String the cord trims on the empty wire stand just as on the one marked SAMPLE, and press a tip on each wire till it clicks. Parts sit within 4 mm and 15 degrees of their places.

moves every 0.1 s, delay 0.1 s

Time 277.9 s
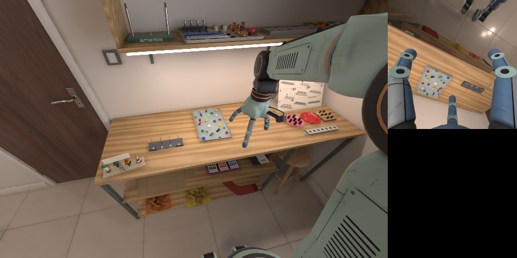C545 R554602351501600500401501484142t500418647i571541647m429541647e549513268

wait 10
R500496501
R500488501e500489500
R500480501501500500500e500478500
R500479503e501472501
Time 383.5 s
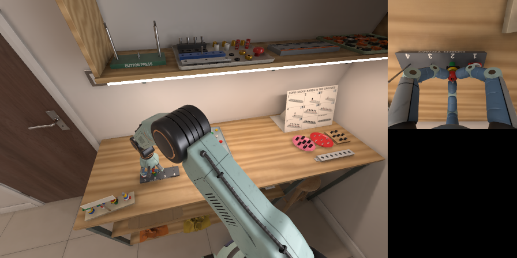C545 R445679349500600500405500531015t500485632i514507632m487507632e492558304

Rt500501499i498499499m502499499
Rt500499500i501501500m499500500
Rt500497500i503502500m497502500
Rt500496500i503502500m497502500
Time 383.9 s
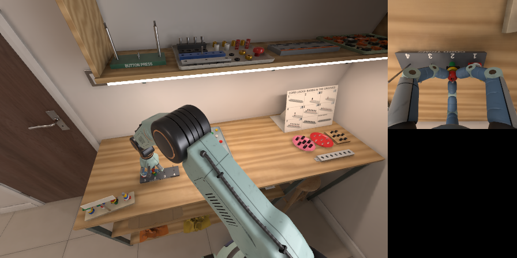C545 R445679349500600500405500531017t500484632i515508632m486508633e492558304

hold
Rm498501500
Rm498501500
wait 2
R500493500t500499501
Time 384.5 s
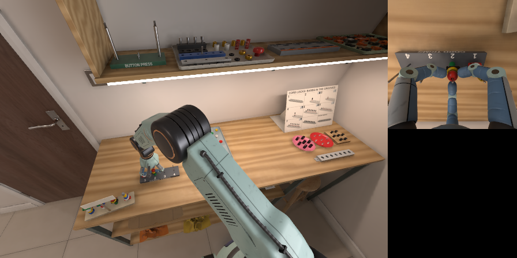C545 R445679349500600500405500531024t500480632i518510632m483510632e492558304

R502486502
R510480508
R520479515i500501501
R530487523
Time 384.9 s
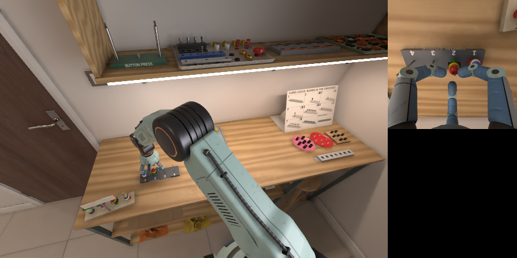C545 R446674350500600500405500531025t500479633i518510632m482510633e495555304

R538499529
R541504532501500499500
R541505532
R542505532
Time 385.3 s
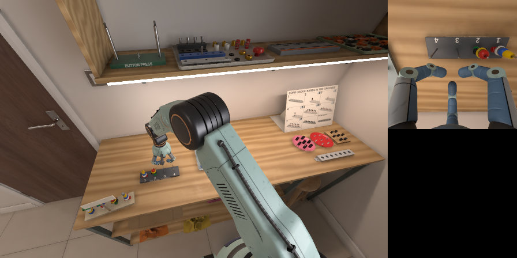C545 R461671361500600500405500531026t500479633i518511633m482510633e503553309

R541505532
R541504532
R541505532
R540505531501500499500
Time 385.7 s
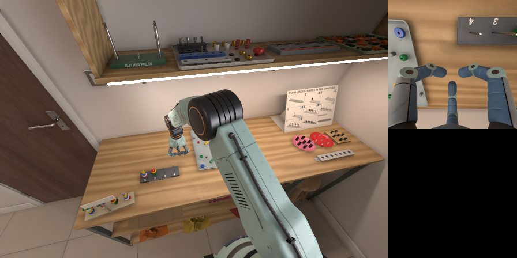C545 R480673375500600500405500531026t500479633i518511633m482510633e512555317

R541505531
R542505532
R542505533501500500500
R541505532502500500500
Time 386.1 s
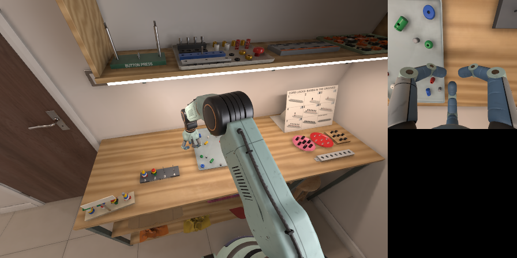C545 R498675389501600501405500531026t500479633i518511633m482510633e521560324

R541504532
R541505531501500499500
R541505531
R541505532
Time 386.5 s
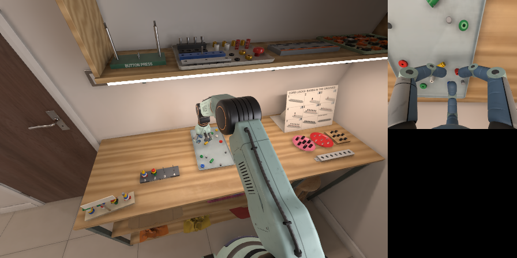C545 R516677403501600502405500531026t500479633i518511633m482510633e531568330

R541505532
R538505530
R534504526
R526503520502500499500
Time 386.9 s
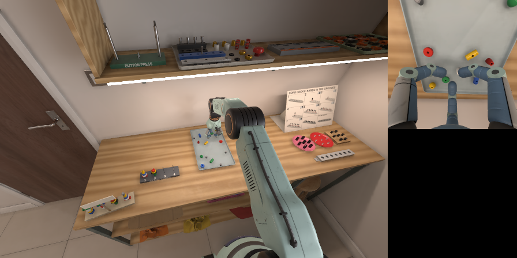C545 R533679416501600502405501531026t500479633i518511633m482510633e540581336

R515502512
R506501506501500500500
hold
hold
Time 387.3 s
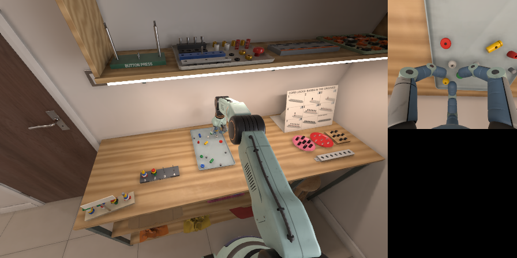C545 R541680422502600503405501531026t500479633i518511633m482510633e544590338

R500500500
hold
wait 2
R500507500
R500514500
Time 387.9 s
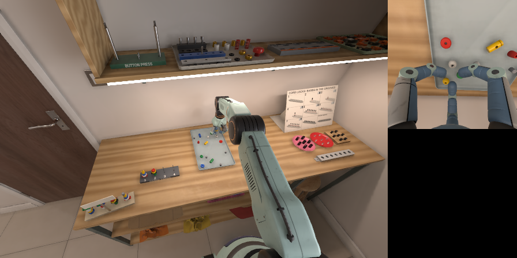C545 R541680422502600503405500531026t500479633i518511633m482510633e544590338

R501520500
R501521500
R500520500
R500515500
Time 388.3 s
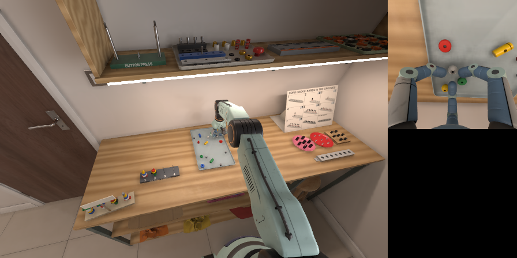C545 R541687422502600503405501531026t500479633i518511633m482510633e544595338

R500509500
hold
hold
hold
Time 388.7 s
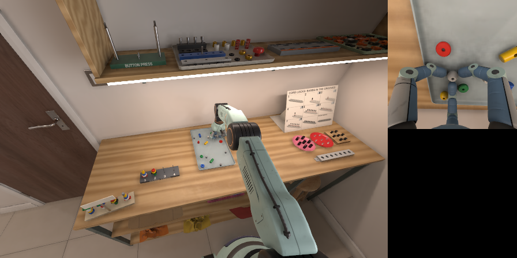C545 R541692422501600503405500531026t500479633i518511633m482510633e544599338

Rt500505500i495497500m504498500
hold
Rt500505500i495497500m504498500
Rt500504500i495497500m504497500
Rt500501499i498498498m502499499
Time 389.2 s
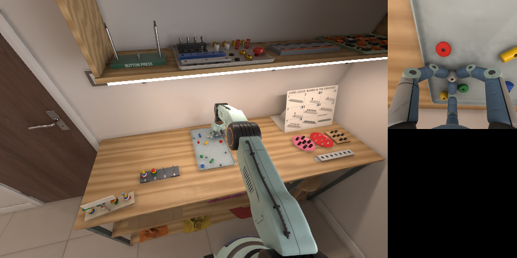C545 R541692422501600503405500531017t500484633i514508634m485509633e544599338

Rt500502497i495497495m505497496
Rt500504496i493495493m507496494
Ri493496495
Rm506497496
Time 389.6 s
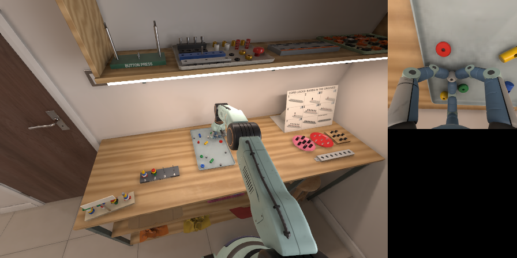C545 R541692422501600503405500531015t500484632i513507632m486508632e544599338

hold
hold
R500493500
R498486499
R491478492
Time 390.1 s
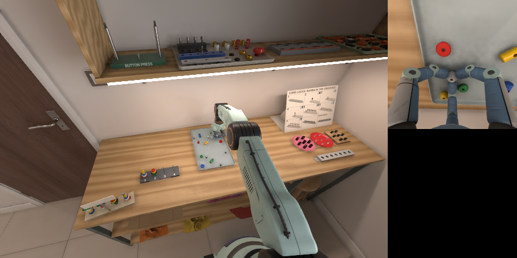C545 R541691422501600503405500531015t500484632i513507632m486508632e544598338

R482475484
R472478476
R464487469
R461491466
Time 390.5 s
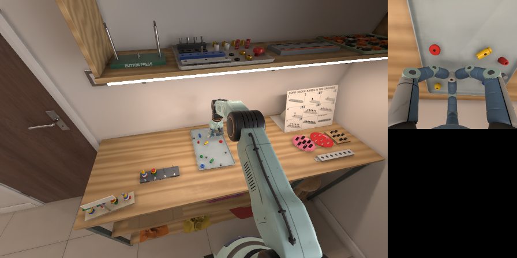C545 R536683417501600504405500531015t500484632i513507632m486508632e540581336

R460492465
R461492466
R461492466
R460492466
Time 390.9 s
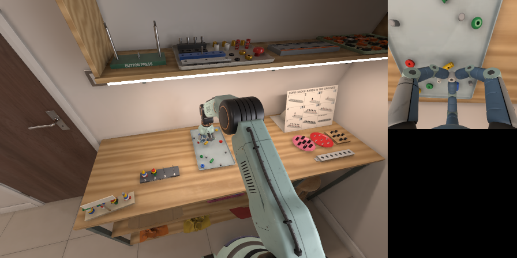C545 R517678401502600504405500531015t500484632i513507632m486508632e531566329

R461492467
R461492466
R460492466499500500500
R461492467
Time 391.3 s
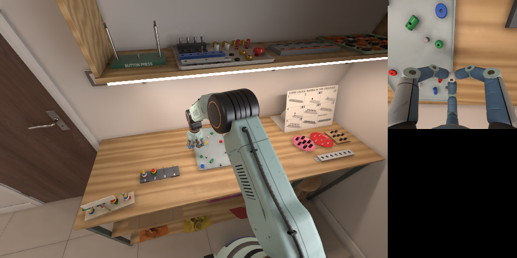C545 R499675386502600504405500531015t500484632i513507632m487508632e522556321

R460492466
R460493466
R461494466
R460495466
